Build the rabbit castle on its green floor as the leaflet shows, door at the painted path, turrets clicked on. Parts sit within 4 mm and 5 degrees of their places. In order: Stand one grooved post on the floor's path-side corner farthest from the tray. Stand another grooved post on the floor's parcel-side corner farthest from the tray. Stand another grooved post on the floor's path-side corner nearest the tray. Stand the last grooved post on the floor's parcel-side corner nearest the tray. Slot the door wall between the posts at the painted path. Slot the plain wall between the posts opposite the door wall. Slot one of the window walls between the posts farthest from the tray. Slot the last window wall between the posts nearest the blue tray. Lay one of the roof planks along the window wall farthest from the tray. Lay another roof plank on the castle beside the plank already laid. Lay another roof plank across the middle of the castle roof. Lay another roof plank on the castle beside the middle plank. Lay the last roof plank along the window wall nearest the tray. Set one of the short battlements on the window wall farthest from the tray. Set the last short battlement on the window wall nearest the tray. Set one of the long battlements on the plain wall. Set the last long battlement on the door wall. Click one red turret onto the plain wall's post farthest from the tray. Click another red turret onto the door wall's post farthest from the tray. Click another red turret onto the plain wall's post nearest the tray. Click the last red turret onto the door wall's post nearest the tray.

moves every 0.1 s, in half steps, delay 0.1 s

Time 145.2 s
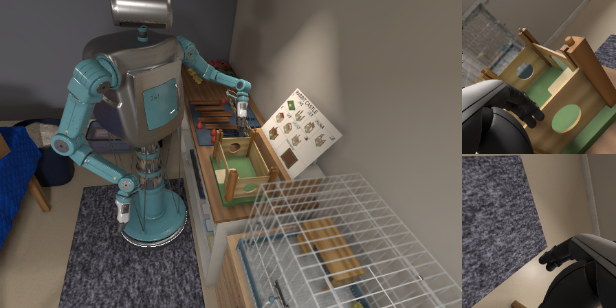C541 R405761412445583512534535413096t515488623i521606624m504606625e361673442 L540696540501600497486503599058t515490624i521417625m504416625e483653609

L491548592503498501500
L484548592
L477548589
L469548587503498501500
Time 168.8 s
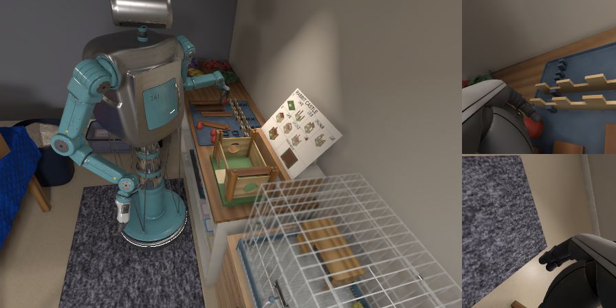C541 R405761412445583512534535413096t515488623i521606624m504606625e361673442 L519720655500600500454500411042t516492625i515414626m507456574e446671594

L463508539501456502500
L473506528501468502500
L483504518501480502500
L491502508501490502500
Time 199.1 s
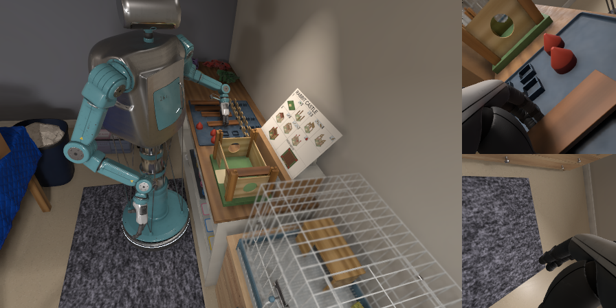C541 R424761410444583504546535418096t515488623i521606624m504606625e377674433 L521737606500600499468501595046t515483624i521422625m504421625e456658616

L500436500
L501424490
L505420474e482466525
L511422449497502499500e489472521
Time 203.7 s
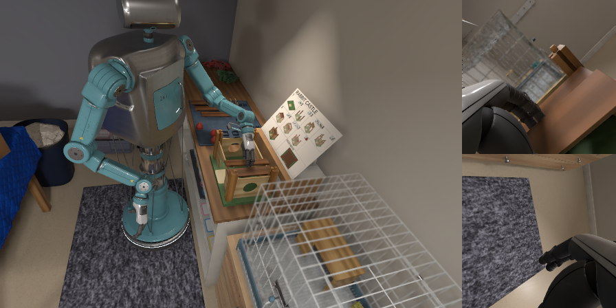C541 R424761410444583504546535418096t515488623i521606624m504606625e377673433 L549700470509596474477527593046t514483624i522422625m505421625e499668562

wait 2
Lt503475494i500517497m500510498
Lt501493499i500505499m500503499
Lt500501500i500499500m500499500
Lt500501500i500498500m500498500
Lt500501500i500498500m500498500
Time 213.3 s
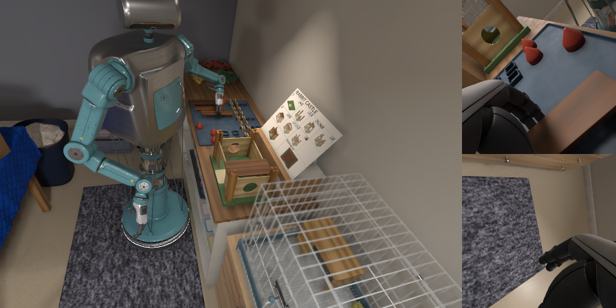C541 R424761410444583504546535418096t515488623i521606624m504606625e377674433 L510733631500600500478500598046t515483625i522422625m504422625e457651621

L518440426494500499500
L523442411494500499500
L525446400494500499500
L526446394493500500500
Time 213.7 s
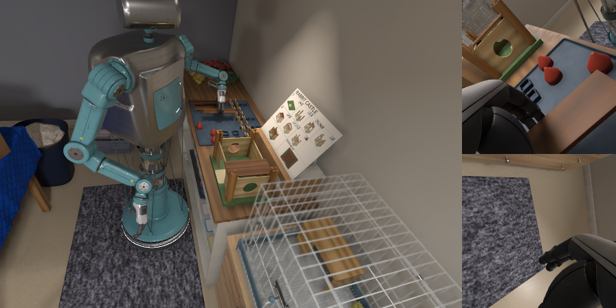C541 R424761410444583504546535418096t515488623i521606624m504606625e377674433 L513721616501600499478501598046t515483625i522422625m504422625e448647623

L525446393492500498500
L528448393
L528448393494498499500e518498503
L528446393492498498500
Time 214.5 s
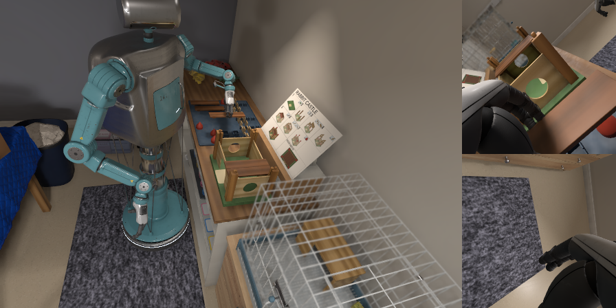C541 R424761410444583504546535418096t515488623i521606624m504606625e377673433 L524698570502600491477510597046t515483625i522422625m504422625e455648624

L529446395492500498500
L528448393492500498500
L528448393493500497500
L528452393493500497500
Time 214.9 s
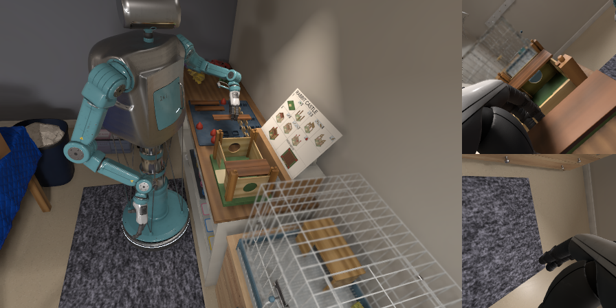C541 R424761410444583504546535418096t515488623i521606624m504606625e377673433 L530686547503599487477514596046t515483625i522422625m504422625e470648621

L530458392493498497500e578532440
L529468388492498498500e573544420
L528478386492500498500e566546410
L529498391493500497500e553542406
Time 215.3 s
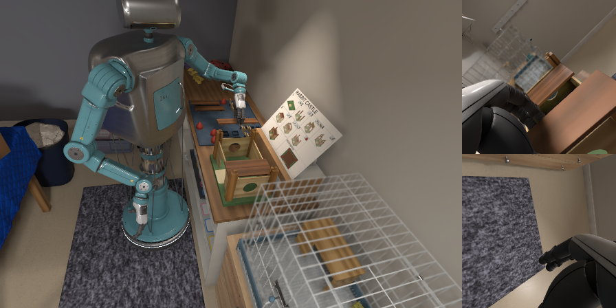C541 R424761410444583504546535418096t515488623i521606624m504606625e377674433 L536678523504598483476518595046t515483625i522422625m504422625e488654609

L529520395494500499500
L526546402494500499500
L523564408493500497500
L519570420
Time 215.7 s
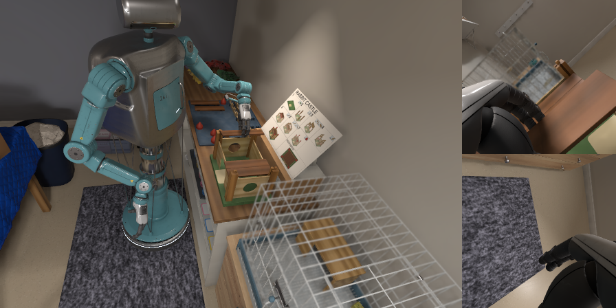C541 R424761410444583504546535418096t515488623i521606624m504606625e377673433 L542681501505598479476522595046t515483625i522422625m504422625e497662589

L516564434496498498500
L513550452
L510534470
L504518488
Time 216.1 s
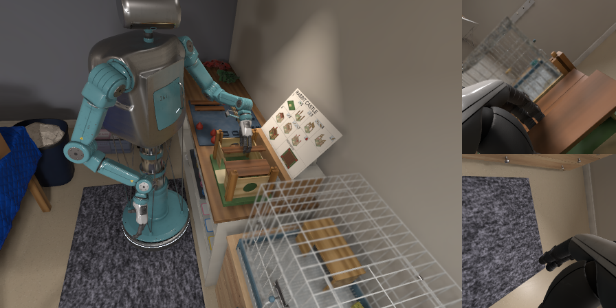C541 R424761410444583504546535418096t515488623i521606624m504606625e377673433 L545694486506597476476525594046t515484625i522422625m504422625e497667576

Lt502464489m501512497
hold
hold
L500502500
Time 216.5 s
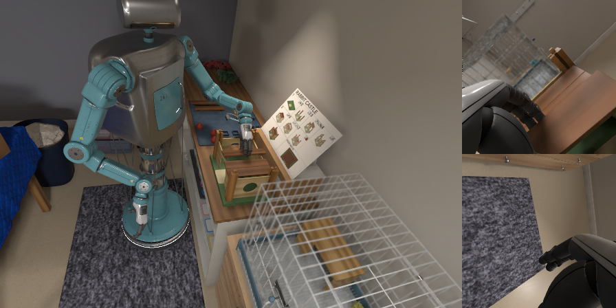C541 R424761410444583504546535418096t515488623i521606624m504606625e377673433 L546696484506597476476525594046t515483624i522422625m505422625e496668575

L502504499
L502506496497502499500
L501504494
L501506497t503465490i498523495
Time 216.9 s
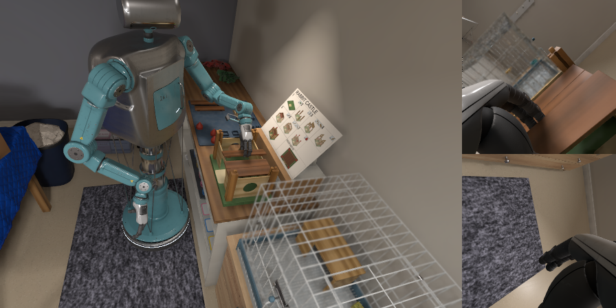C541 R424761410444583504546535418096t515488623i521606624m504606625e377673433 L546697484506597475477526594046t515483624i522422625m505422625e496668575

L501508497
L499510498
L500512500
L500512500t503466490i500522495
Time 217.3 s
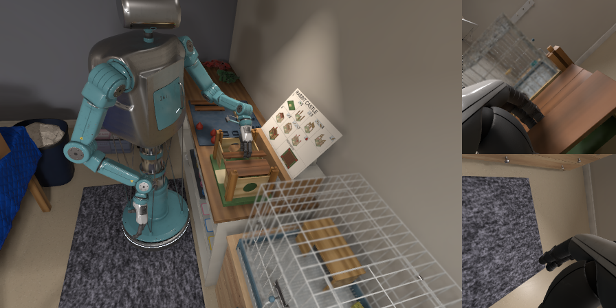C541 R424761410444583504546535418096t515488623i521606624m504606625e377673433 L546698483507597475477526594046t515483625i520422625m504422625e496668574

hold
L500502500
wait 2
Lt502479496i499513498m500507499
Lt500496500i500502500m500501500
Lt500501500i500499500m500499500
Lt500501500i500499500m500499500
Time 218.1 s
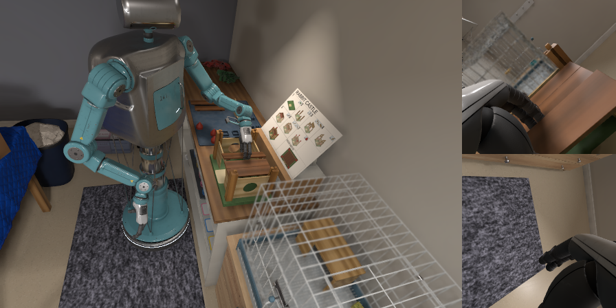C541 R424761410444583504546535418096t515488623i521606624m504606625e377673433 L546700483506597475477526594048t515484625i521422625m504421625e496668574

Lt500501500i500498500m500498500
Lt500502500i500498500m500498500
Lt500506500i500496500m500495500
Lt500504500m500497500
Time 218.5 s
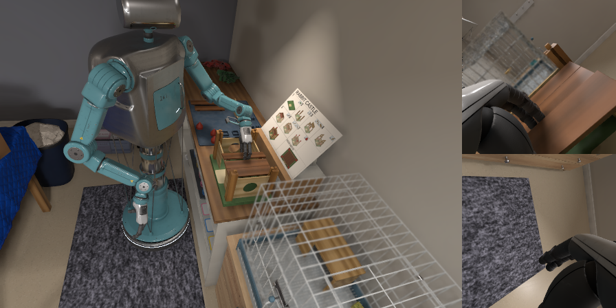C541 R424761410444583504546535418096t515488623i521606624m504606625e377673433 L546700483507597475477526594052t515486625i521419625m504419625e496668574

Lt500502500i500499500m500499500
Lt500499500i500501500m500502500
Li500502500
L501500497
L501500494
L502500492
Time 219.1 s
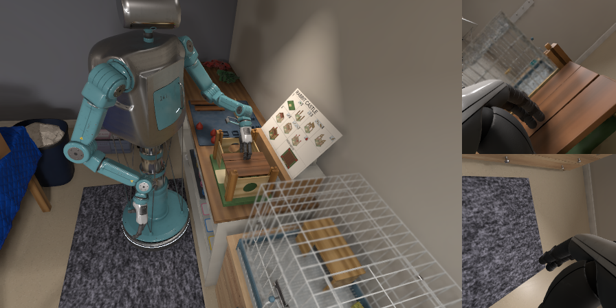C541 R424761410444583504546535418096t515488623i521606624m504606625e377673433 L546700483507597475477526594056t515489625i521418625m504418626e496668574

hold
L501500497
hold
L498500501
L499500503
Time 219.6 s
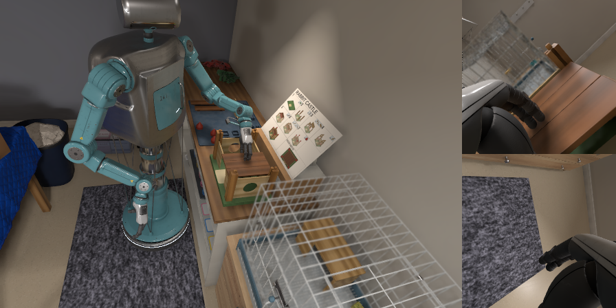C541 R424761410444583504546535418096t515488623i521606624m504606625e377673433 L546700482507597475477526594056t515489625i521418625m504418626e496668573

hold
hold
L500488500t500501500i500498500m500499500
L500474500
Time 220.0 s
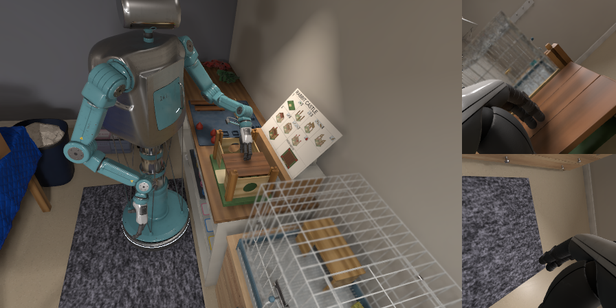C541 R424761410444583504546535418096t515488623i521606624m504606625e377673433 L546700482507597475477526594056t515489625i521418625m504418626e496668573

L501454502
L500438504500498500500
L502434518501490502500
L503440538501482502500
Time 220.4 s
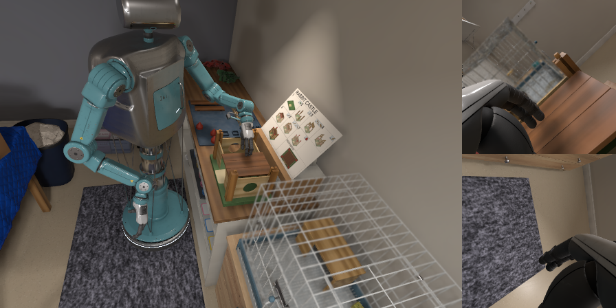C541 R424761410444583504546535418096t515488623i521606624m504606625e377673433 L546691483507597475476526594058t515490625i521416625m504417625e498666574

L505456565501470502500
L506474586504458502500e464508553
L504488598504452502500
L506496605504448502500
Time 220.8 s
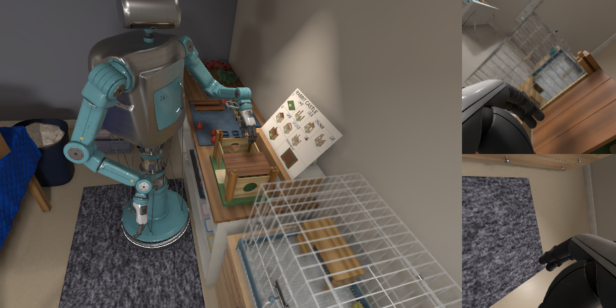C541 R424761410444583504546535418096t515488623i521606624m504606625e377673433 L547681496511597478456524587058t515490625i521416625m504417625e495666583

L506498609505446504500
L503500608505446504500
L501502608504446502500
L500504606502446503500e441508530
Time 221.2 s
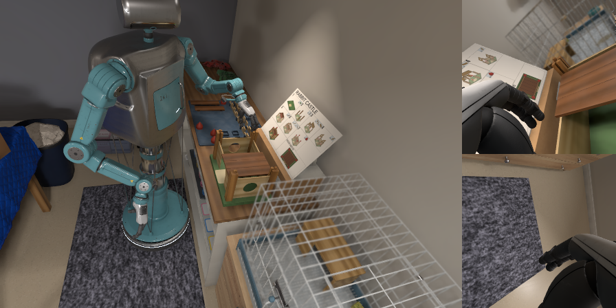C541 R424761410444583504546535418096t515488623i521606624m504606625e377673433 L549680519516598486426521564058t515490625i521416625m504417625e484667595

L498512607503446505500
L495522606504444507500
L490530605503444505500
L487538604503444505500
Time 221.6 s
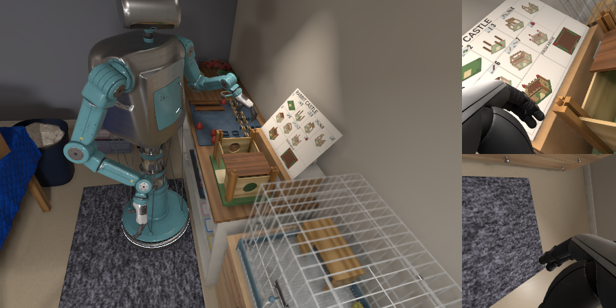C541 R424761410444583504546535418096t515488623i521606624m504606625e377674433 L548682542517598494406518529058t515490625i521416625m504417625e471668601

L482542605503444505500
L479542602501446506500
L474542603500446504500
L471542602500444504500
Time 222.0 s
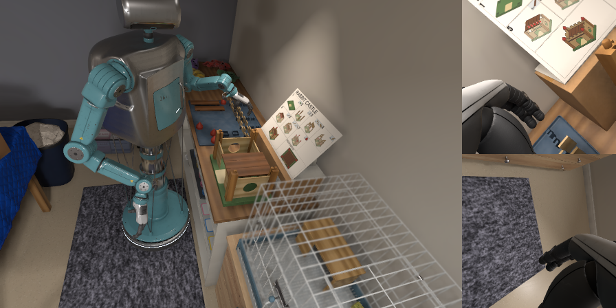C541 R424761410444583504546535418096t515488623i521606624m504606625e377674433 L545690565514599500402514489058t515490625i521416625m504417625e456670601

L466542601501444506500
L462544599500444507500
L458544599499444506500
L454542597498444504500
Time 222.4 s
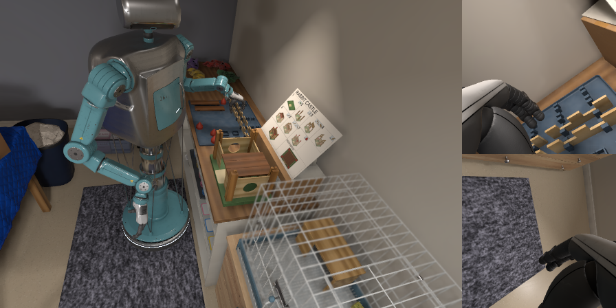C541 R424761410444583504546535418096t515488623i521606624m504606625e377674433 L538698587510599505414511451058t515490625i521416625m504417625e445672597

L450544594498444504500e469502479
L447544594498446504500
L443542594498446504500
L440542593498444504500e486504485
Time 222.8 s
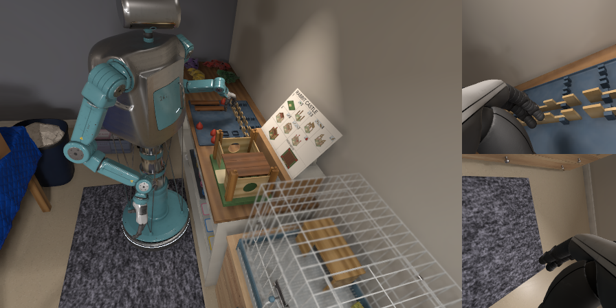C541 R424761410444583504546535418096t515488623i521606624m504606625e377673433 L527707608505600505441507420058t515490625i521416625m504417625e437673592

L437542593496444505500e489494509
L435542592495444503500e492492510
L435542592497446502500e497498499
L432542589497446502500e503504493
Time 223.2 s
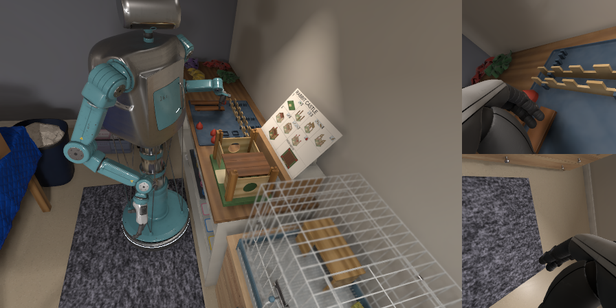C541 R424760410444583504546535418096t515488623i521606624m504606625e377673433 L514716628501600503478503402058t515490625i521416625m504417625e435672592

L437538581497450499500e510506496
L444532570497456499500e513504502
L459524551498468501500
L474514535500480500500
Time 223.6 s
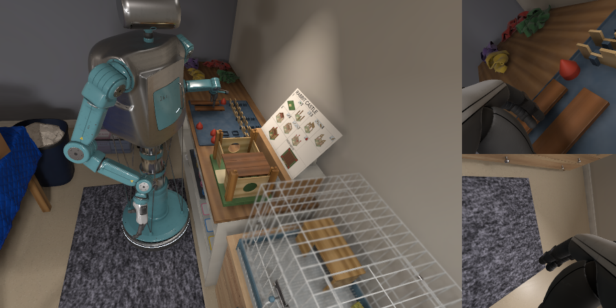C541 R424761410444583504546535418096t515488623i521606624m504606625e377674433 L500724646500600500515500401058t515490625i521416625m504417625e436673591

L487508517500490500500
hold
hold
hold
